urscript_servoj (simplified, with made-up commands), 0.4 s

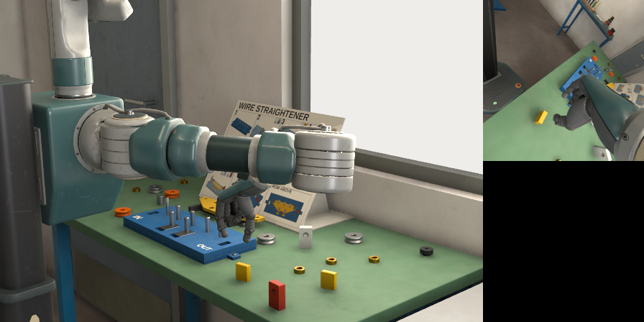R joints 90 67 -100 126 113 -56 -53, 356 -110 96, 0 0 -100, -20 98 0, 25, tips 15 19 124, 15 75 125, 6 43 74, -10 40 66, -22 39 60. Torso joints 665. Base. Camera -621 -1182 602, 66 71 -23, 73 -68 -2
servoj([1.5663, 1.1618, -1.7519, 2.1962, 1.9645, -0.9746, -0.9205])
rq_move(188)
set_thumb([0.015, 0.019, 0.124])
set_index([0.015, 0.075, 0.125])
set_middle([0.006, 0.043, 0.074])
set_ring([-0.010, 0.040, 0.066])
set_little([-0.022, 0.039, 0.060])
set_torso([0.665])
set_base([0.000, 0.000, 0.0000])

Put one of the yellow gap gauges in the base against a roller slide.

servoj([1.4777, 1.2422, -1.7798, 2.1762, 1.9263, -0.9395, -1.0142])
set_thumb([0.014, 0.019, 0.124])
set_little([-0.021, 0.039, 0.060])
set_base([0.000, 0.000, 0.0001])
